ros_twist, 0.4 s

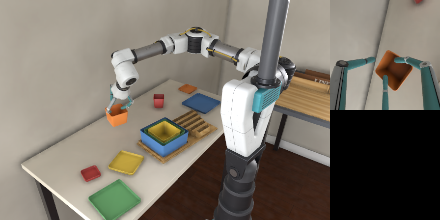R 648 126 151, 58 -13 -81, -79 17 -59, 60, tips 0 -38 200, 30 19 199, -30 19 199. Base. Camera -340 767 844, 60 -60 -53, -70 -71 1

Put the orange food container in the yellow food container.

twist: {linear: {x: -0.199, y: -0.081, z: 0.063}, angular: {x: -0.01, y: 0.00, z: 0.17}}
gripper: {position: 0.094}
thumb: {thumb_x: 0.000, thumb_y: 0.000, thumb_z: 0.000}
index: {index_x: 0.006, index_y: -0.001, index_z: 0.003}
middle: {middle_x: -0.009, middle_y: -0.001, middle_z: 0.000}
cmd_vel: {linear: {x: 0.000, y: 0.000}, angular: {z: 0.000}}
